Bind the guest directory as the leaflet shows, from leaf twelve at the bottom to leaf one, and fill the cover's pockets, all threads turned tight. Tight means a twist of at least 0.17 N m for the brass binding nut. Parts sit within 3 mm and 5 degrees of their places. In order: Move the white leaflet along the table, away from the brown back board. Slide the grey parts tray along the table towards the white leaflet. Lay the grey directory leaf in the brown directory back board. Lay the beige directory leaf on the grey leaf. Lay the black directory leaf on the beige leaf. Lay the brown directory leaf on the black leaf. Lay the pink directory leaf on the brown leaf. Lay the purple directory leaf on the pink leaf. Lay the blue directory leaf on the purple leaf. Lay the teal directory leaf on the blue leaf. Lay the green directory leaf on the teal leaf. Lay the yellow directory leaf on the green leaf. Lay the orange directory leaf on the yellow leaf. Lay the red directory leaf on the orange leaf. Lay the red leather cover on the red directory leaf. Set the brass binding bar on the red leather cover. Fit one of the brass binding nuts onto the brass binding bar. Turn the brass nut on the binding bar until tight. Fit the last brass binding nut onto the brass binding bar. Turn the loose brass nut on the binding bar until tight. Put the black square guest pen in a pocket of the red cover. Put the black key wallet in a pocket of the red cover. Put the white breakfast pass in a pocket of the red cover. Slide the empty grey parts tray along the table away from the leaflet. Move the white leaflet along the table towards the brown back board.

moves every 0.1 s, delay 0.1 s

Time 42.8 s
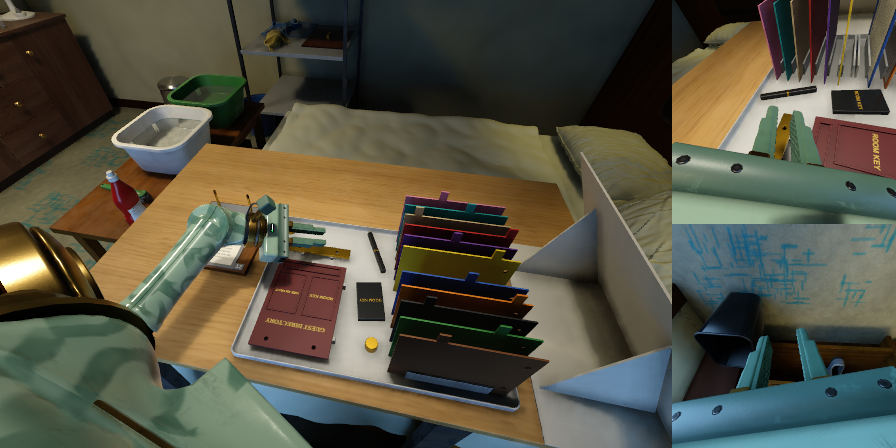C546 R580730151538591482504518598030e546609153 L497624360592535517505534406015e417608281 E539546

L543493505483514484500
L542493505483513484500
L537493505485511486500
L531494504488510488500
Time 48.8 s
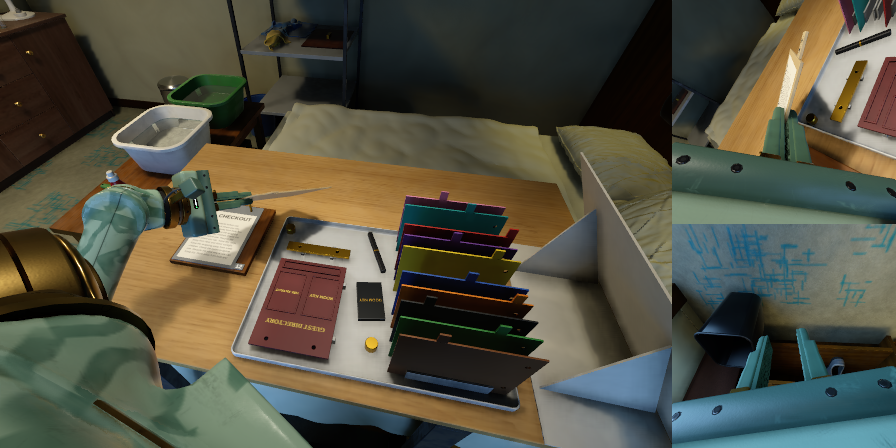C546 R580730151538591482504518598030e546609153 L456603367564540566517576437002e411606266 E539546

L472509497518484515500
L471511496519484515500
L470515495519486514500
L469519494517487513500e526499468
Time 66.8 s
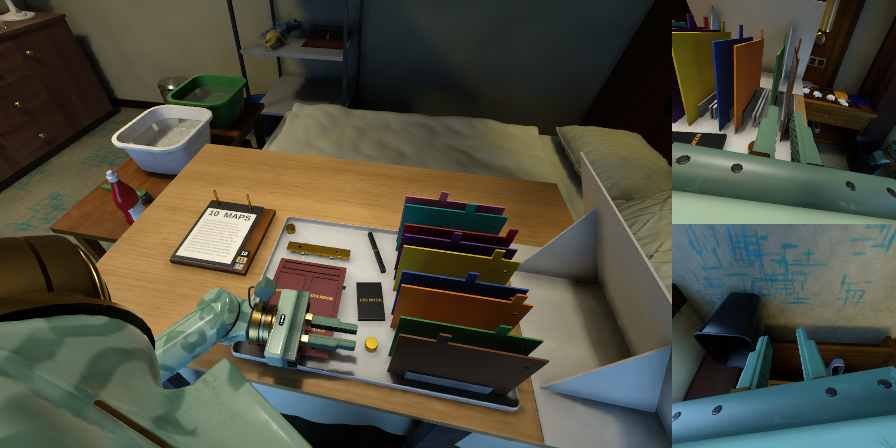C546 R580730151538591482504518598030e546609153 L510620303599505485485503401015e407603258 E539546

L505498497497502497500
L502499499
hold
hold
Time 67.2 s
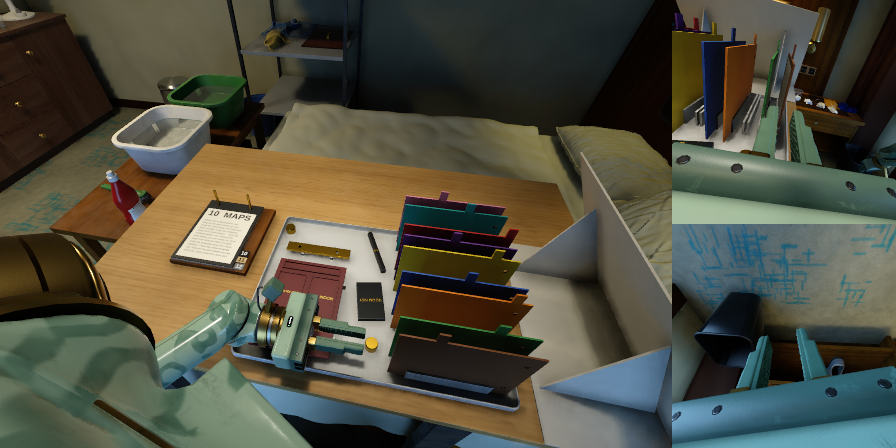C546 R580730151538591482504518598030e546609153 L512620302598500482482500402015e409604260 E539546

L518504497501500500500e515509499
L535508494e527516499
L538507493
L530504494
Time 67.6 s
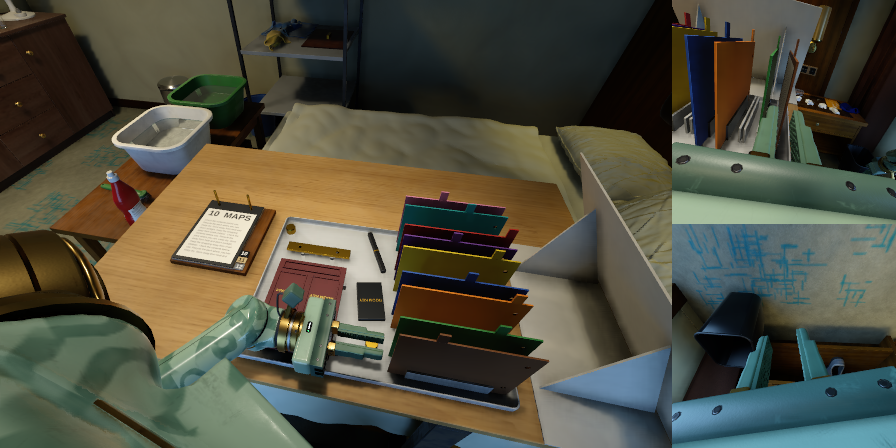C546 R580730151538591482504518598030e546609154 L521622300598500482482501402015e415608259 E539546

L522501496
L516499497500500500485
L508500498
L502500500
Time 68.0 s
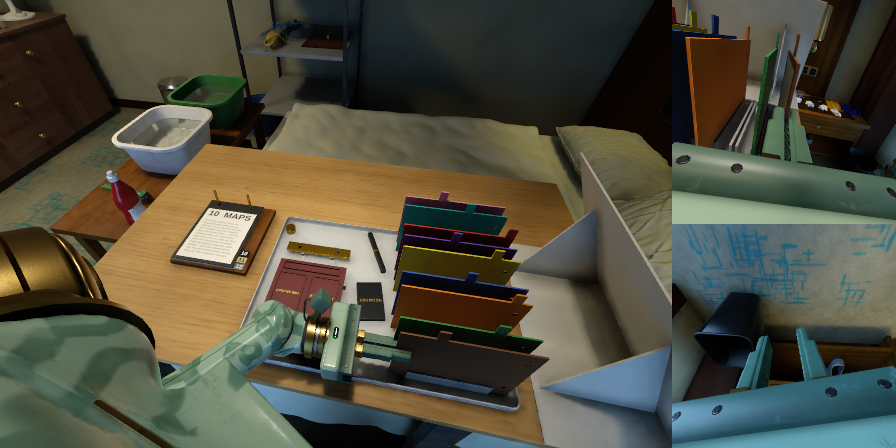C546 R580730151538591482504518598030e546609154 L530623298598500482482501402002e422612261 E539546

L500500501
L500499501
L498490501
L495480502
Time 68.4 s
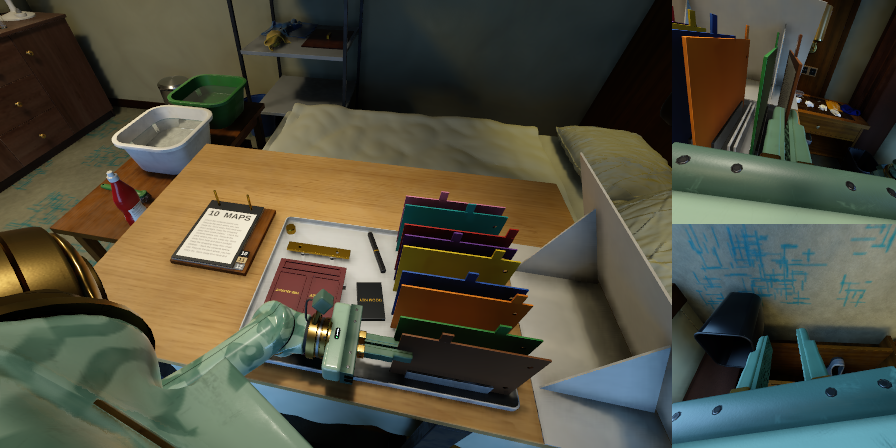C546 R580730151538591482504517598030e546609154 L530621298598500482482500402002e421612261 E539546

L493475502e490496502
L494476502
L497485501
L499494500
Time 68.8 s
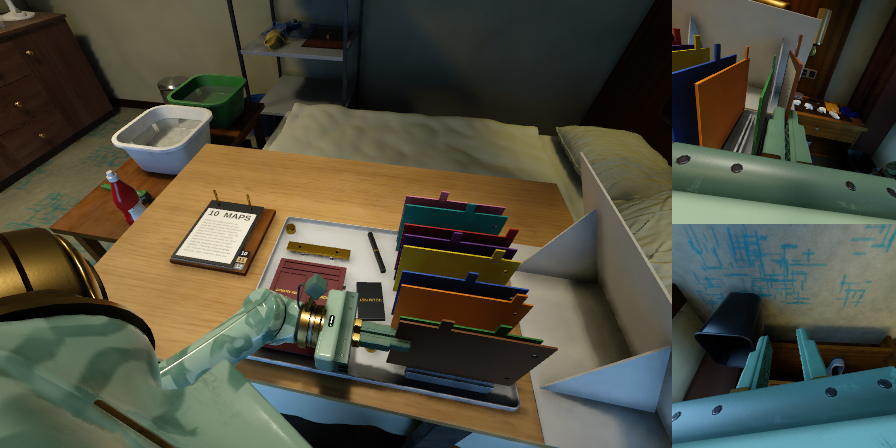C546 R580730151538591482504518598030e546609153 L528613299598501482482501402002e418610262 E539546

hold
hold
hold
hold
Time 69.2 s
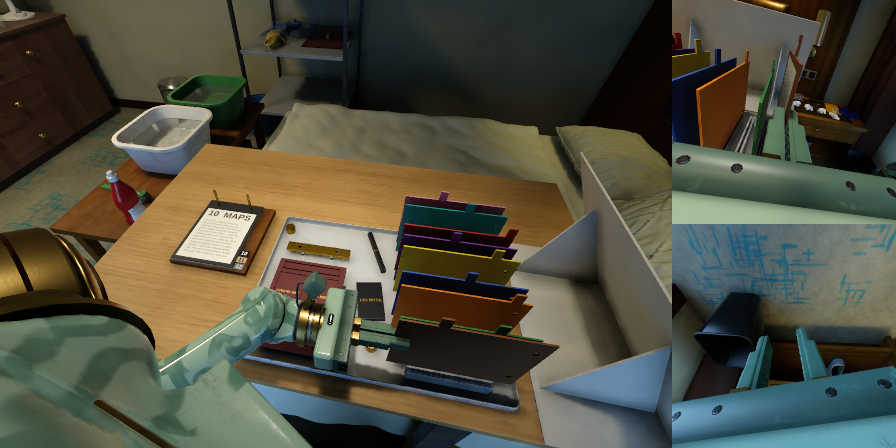C546 R580730151538591482504518598030e546609153 L528612299598500482482501402002e417610262 E539546

hold
L499500500
hold
hold
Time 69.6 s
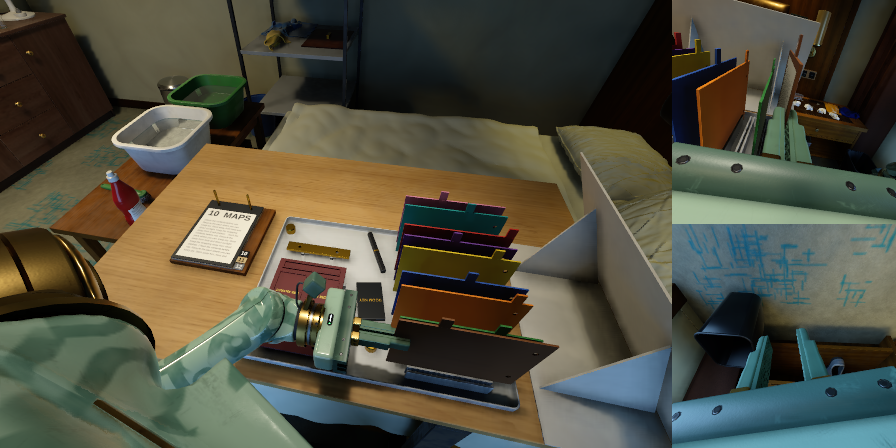C546 R580730151538591482504518598030e546609153 L527612299598500482482501402002e417610262 E539546

hold
L485499502
L469499505
L454499508e470481492
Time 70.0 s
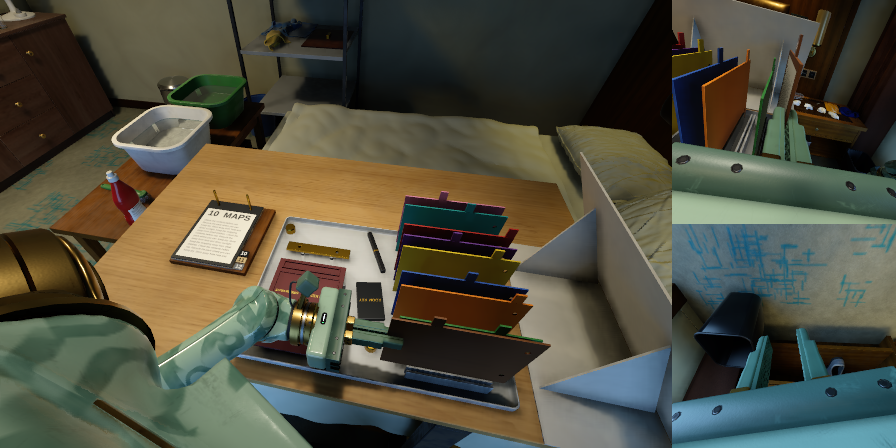C546 R580730151538591482504518598030e546609153 L521612300598501482482501402002e412607262 E539546

L445499510e468477490
L441499511e468474490
L440499511e471473492
L440499511e473473493
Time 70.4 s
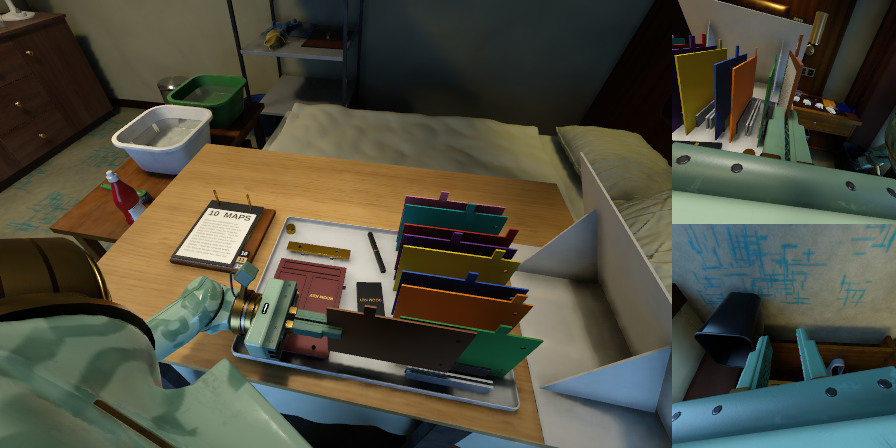C546 R580730151538591482504518598030e546609153 L500612304598501482482501402002e402599259 E539546

L442498512501499500500e477474494
L450494517506495504500e481476490
L459490521511490509500e486478484
L469487523515487512500e492482479
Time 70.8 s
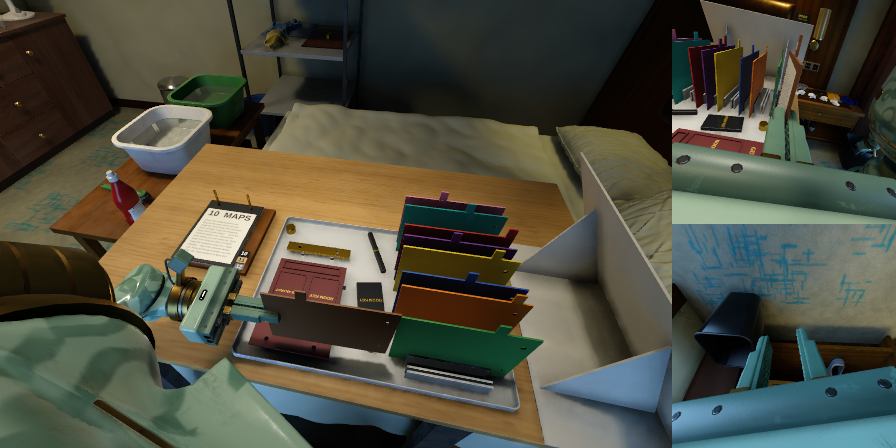C546 R580730151538591482504518598030e546609153 L477610310599506488487506401002e392588255 E539546

L477486523517486513500
L481486524518485513500
L482487524518485513500
L482490524518485514500
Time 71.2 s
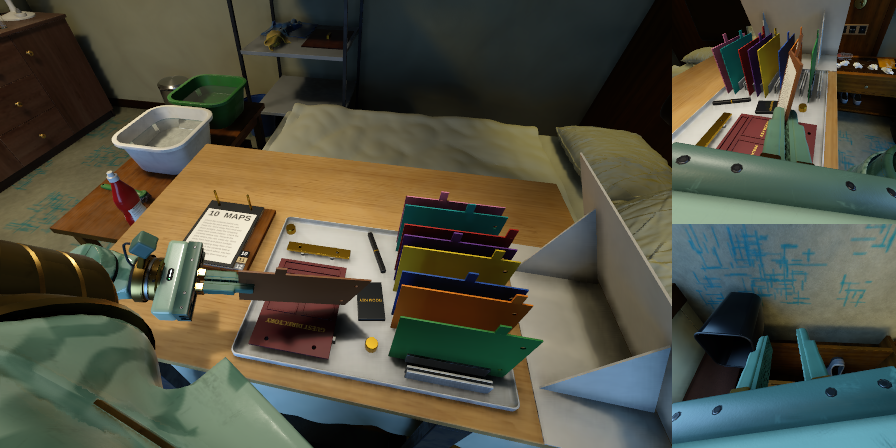C546 R580730151538591482504518598030e546609154 L467605320596526512504530405002e390582247 E539546

L482493524518485514500
L481496524518485514500e513508479
L480499524518484514500e517512480
L480501523518484513500e520514482
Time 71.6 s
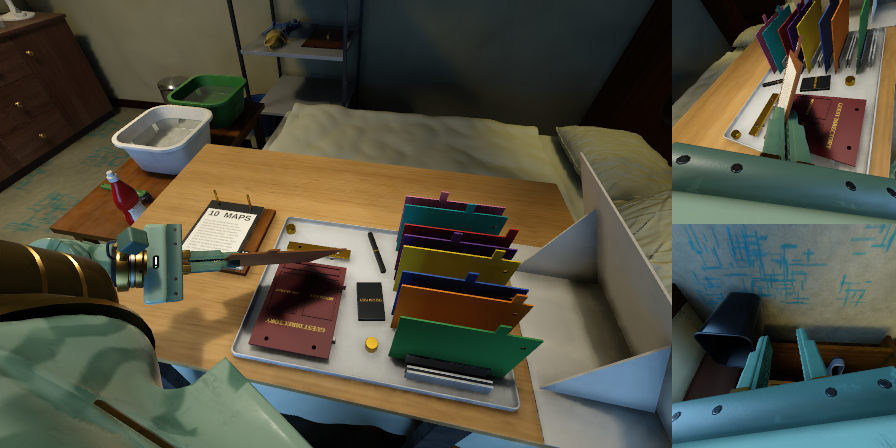C546 R580730151538591482504518598030e546609154 L459602330583538541515555418002e393581239 E539546

L480503523518485513500e523517484
L479505523518485514500e528521486
L479506523518485514500e534525488
L479507523518485514500
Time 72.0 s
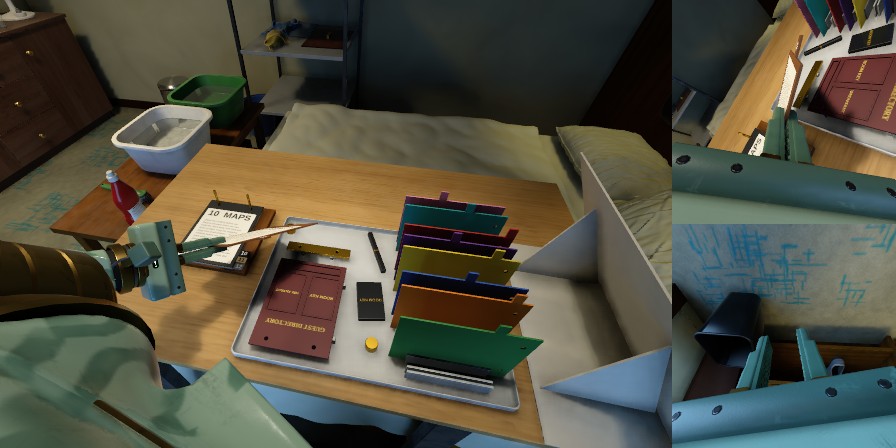C546 R580730151538591482504518598030e546609153 L449604341560538570516580442002e406591231 E539546

L478509523518485514500
L477511524518484514500
L477513525518485514500
L477517525516487513500
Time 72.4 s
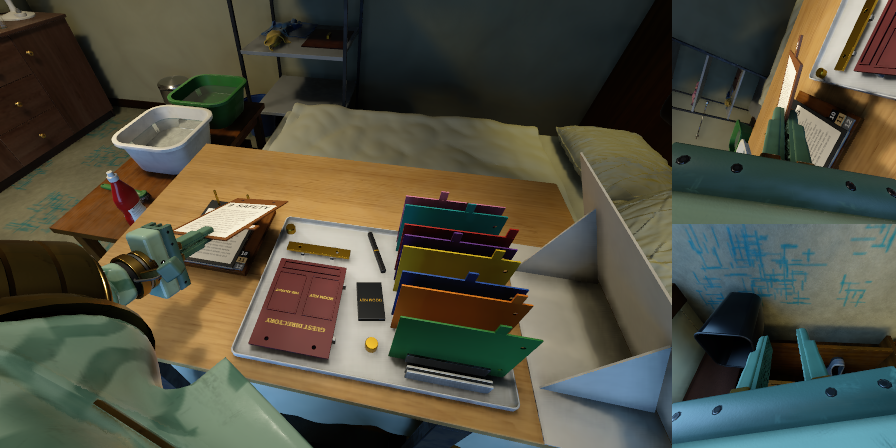C546 R580730151538591482504517598030e546609154 L439609351536527590508595469002e423602230 E539546

L477521524513488511500
L480522520509491508500e513512512
L485519515506494505500e502507511
L490514511504497503500e497503509
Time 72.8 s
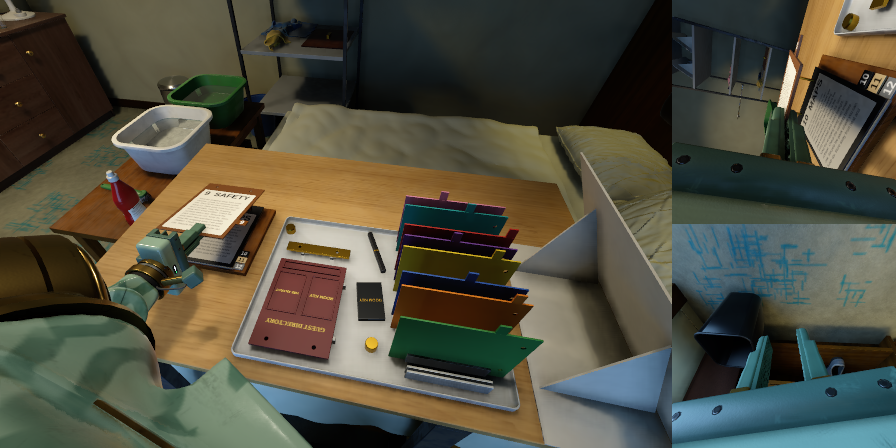C546 R580730151538591482504518598030e546609153 L431616359521517596499598483002e428606233 E539546

L493509507502498502500
L496504503
hold
hold
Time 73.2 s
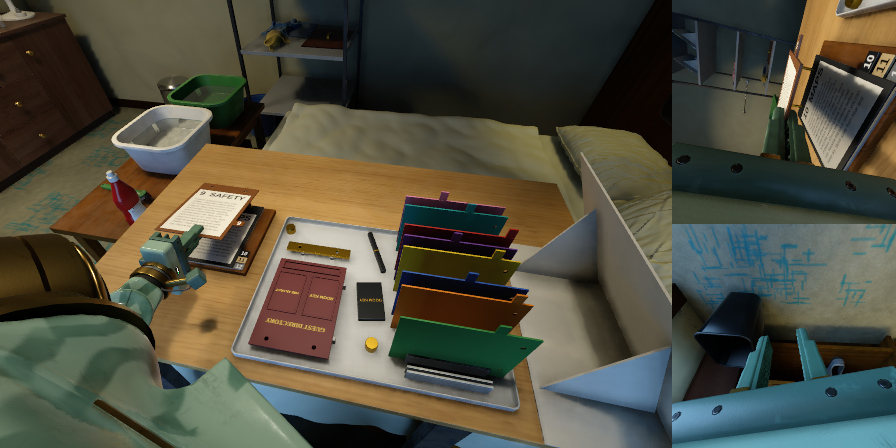C546 R580730151538591482504518598030e546609153 L429619362518515597497599485002e427607236 E539546

L501501500
L501504500
L501509500
L500512500
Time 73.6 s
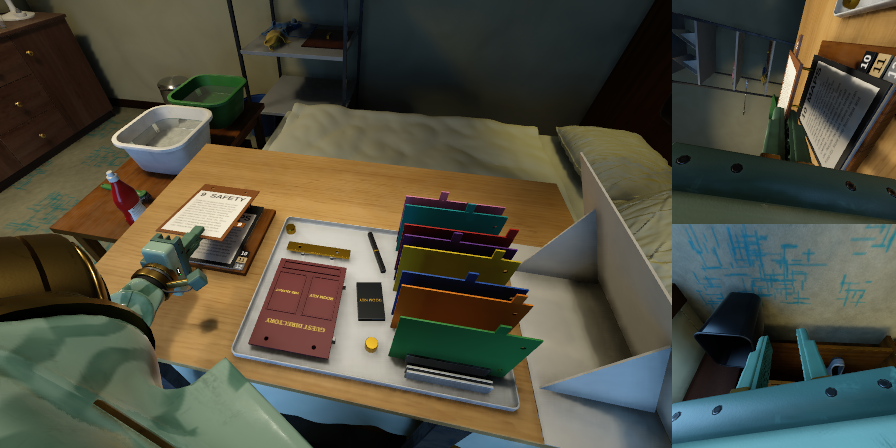C546 R580730151538591482504518598030e546609153 L429621362518515597497599485002e427607236 E539546

L500509500
hold
hold
hold
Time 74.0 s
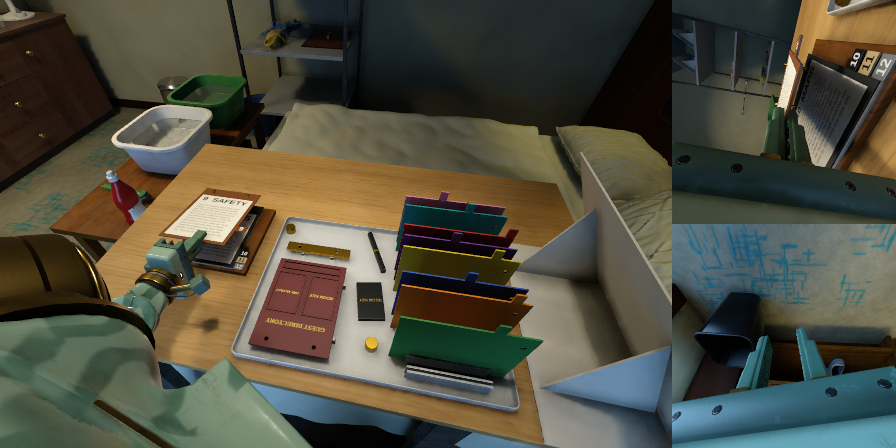C546 R580730151538591482504518598030e546609153 L429624362519515597497599485002e427607236 E539546

L500508500
L500516500
L500521499500500500500
L500520500500500500513
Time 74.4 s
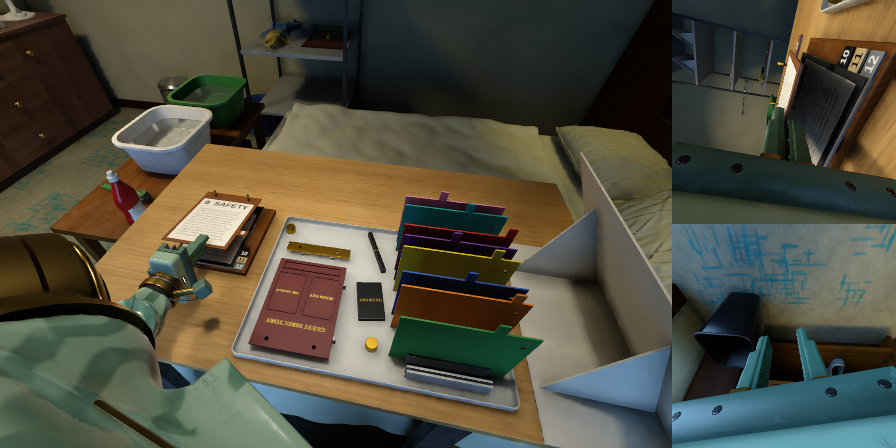C546 R580730151538591482504518598030e546609154 L429628362519515597497599485002e428608237 E539546

L500511500
hold
hold
L500501499499500500500
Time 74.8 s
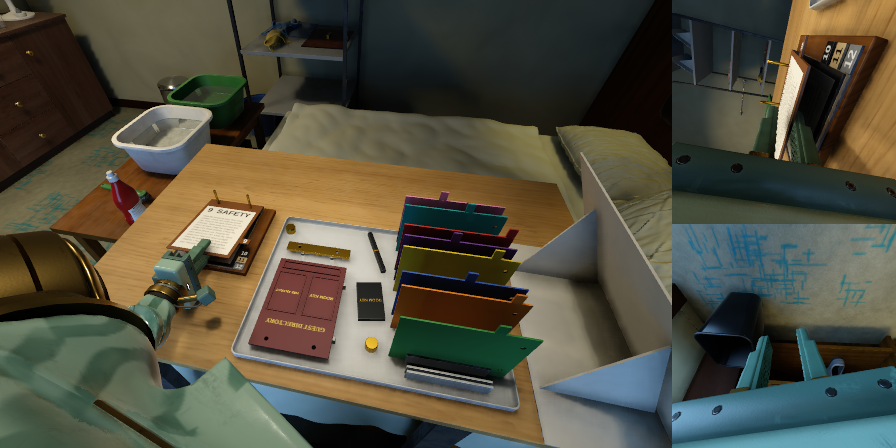C546 R580730151538591482504518598030e546609153 L429632361519515597497599485015e432610238 E539546

L498504493496500501500
L497505486492501501500
L499500479492501500500
L505493477494502498500e488484479
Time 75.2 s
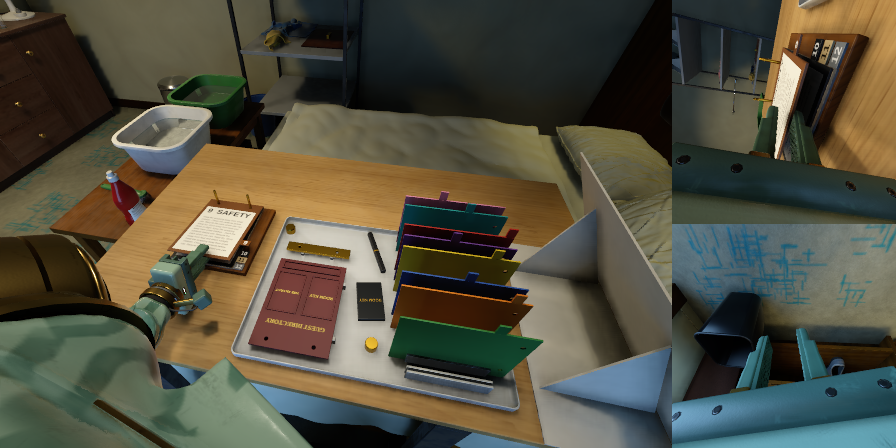C546 R580730151538591482504518598030e546609153 L428634358519522596496597478015e427607235 E539546

L521486489492506494500e504497491
L536483504489509491500e508508509
L543484513486511489500e503513522
L547488515484513486500
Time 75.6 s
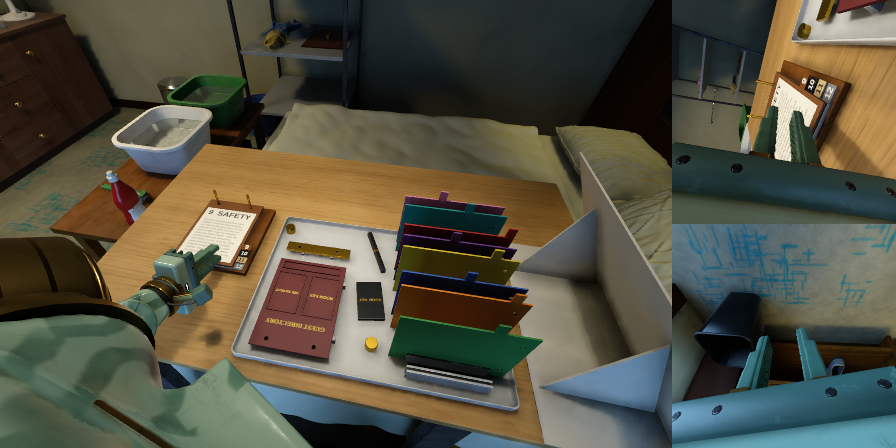C546 R580730151538591482504518598030e546609153 L441627355533534588504593463015e426606235 E539546

L551492515482515484500
L553496514481515483500
L552498513481516483500
L551498512481516483500e483502554
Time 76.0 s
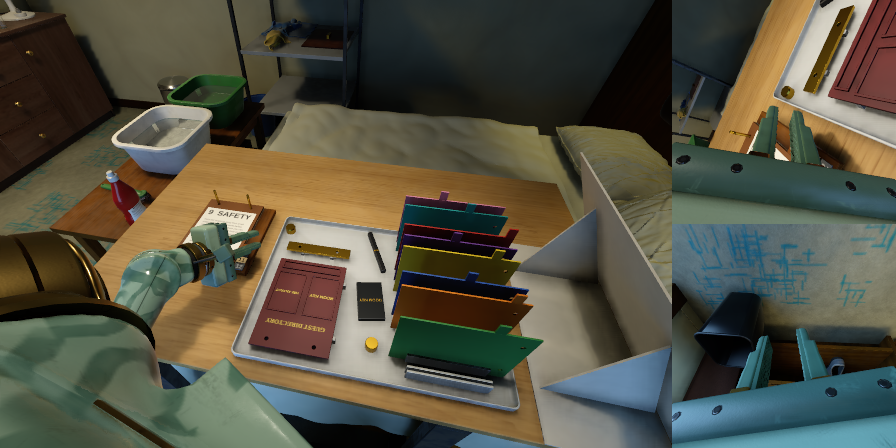C546 R580730151538591482504518598030e546609153 L461625361556543571513580441015e421609248 E539546

L550498512481516483500e490500556
L551497512481516483500e496498557
L550496512481516483500e502497557
L550496512481516483500e510497556
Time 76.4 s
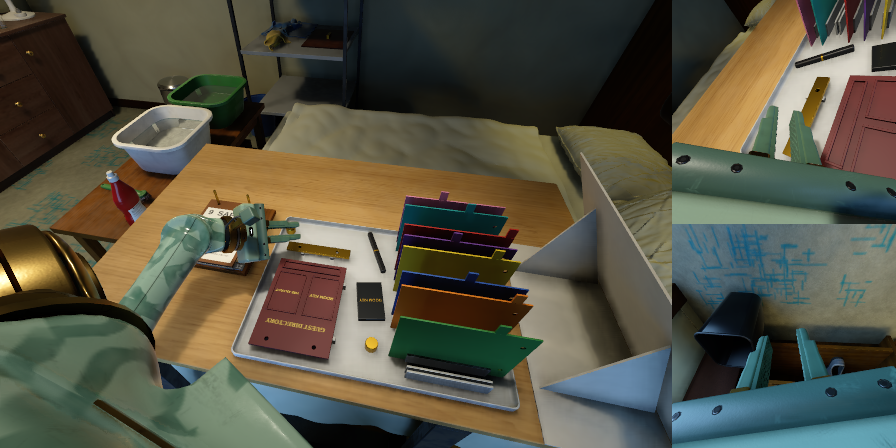C546 R580730151538591482504518598030e546609153 L482625366580542543514557419015e416609271 E539546

L549495512481516483500e519496554
L548494512481516483500e528495552
L548494512481515483500e535494550
L547494513481515483500e543492549
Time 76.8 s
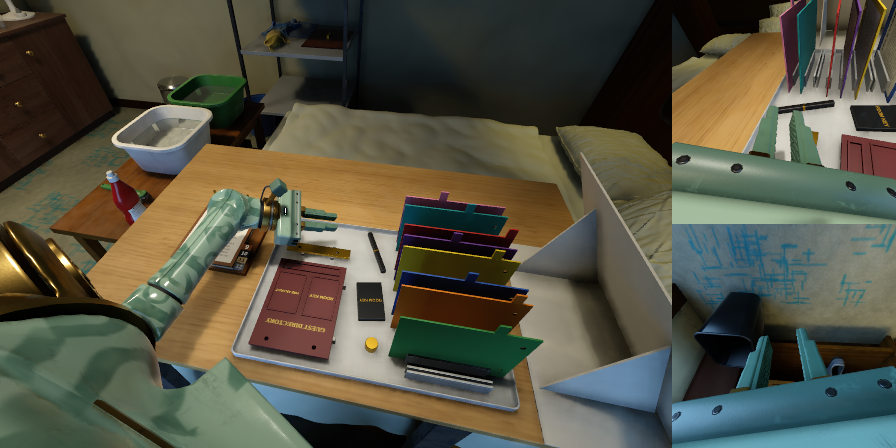C546 R580730151538591482504518598030e546609154 L506623372596526508501526403015e428607299 E539546

L545493513482514484500
L539493512485513486500
L531494509488510489500
L521495506491506493500
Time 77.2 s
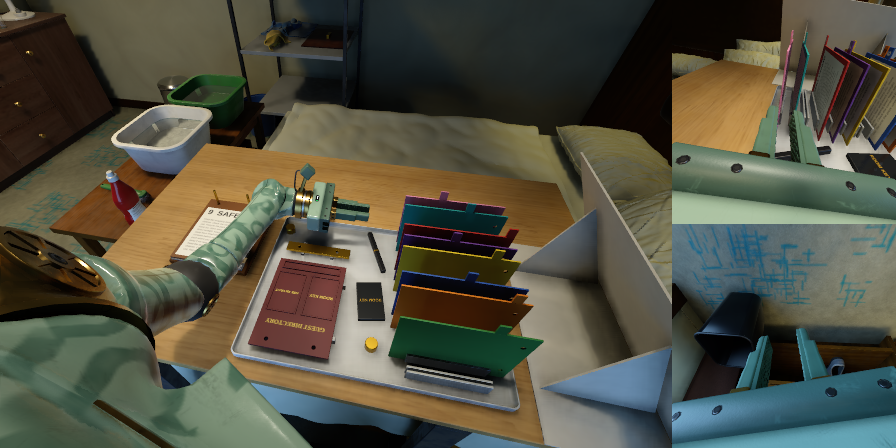C546 R580730151538591482504518598030e546609153 L521620376599506487487506401015e443603313 E539546

L512497503495504496500
hold
L501500501
hold
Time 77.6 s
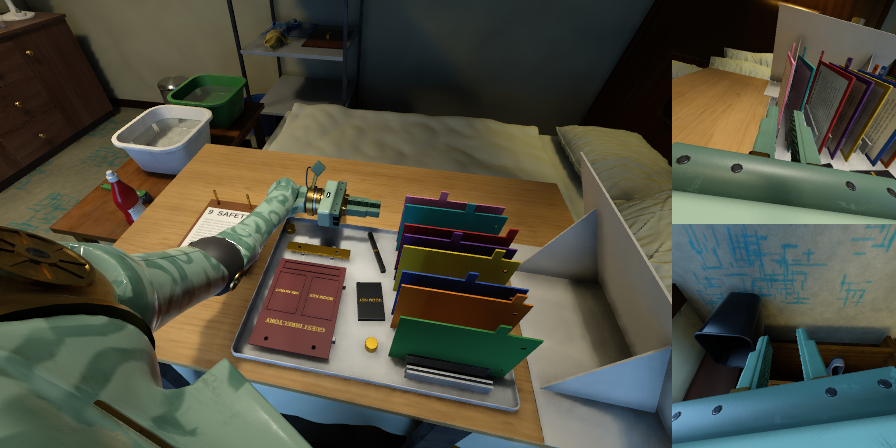C546 R580730151538591482504518598030e546609153 L525620377598500482482501402015e453597321 E539546

hold
L518504496
L535507493
L539506492
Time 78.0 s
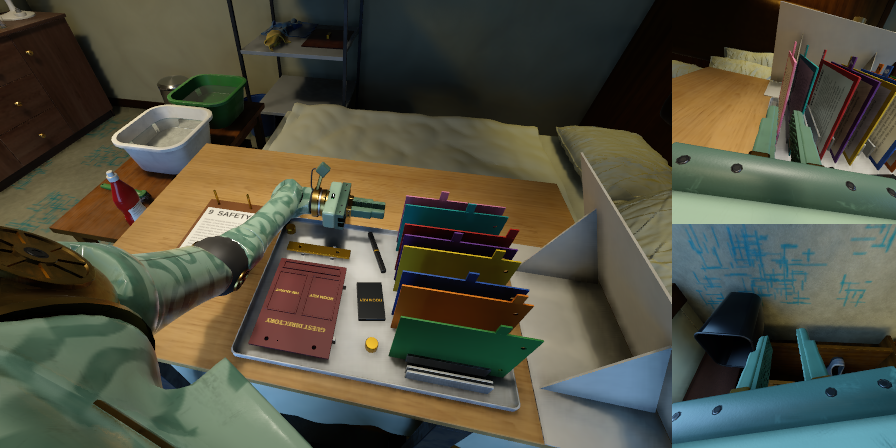C546 R580730151538591482504518598030e546609153 L531621376598500482482501402015e455597321 E539546

L531503494
L522500496
L516500497500499500485
L509500498
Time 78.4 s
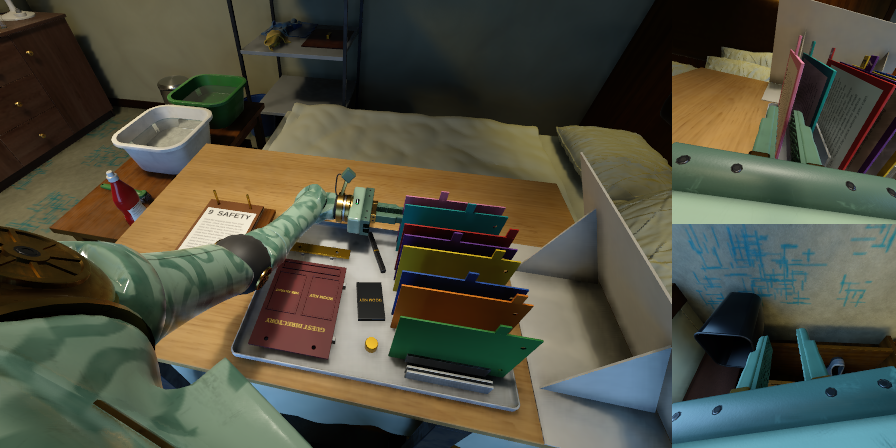C546 R580730151538591482504518598030e546609153 L543622374598500482482501402015e464596321 E539546

hold
hold
L499498501
L497489502
